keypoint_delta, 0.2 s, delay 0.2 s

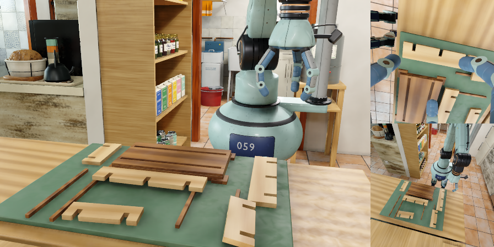R 225 142 765, 0 100 1, -53 1 -85, 85, tips 0 -55 147, 42 24 146, -42 24 146. Base. Camera 358, 0 27 96, 100 0 0

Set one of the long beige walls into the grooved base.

R463567494549500440449499560t500503500i504502500m496502500 B500500500
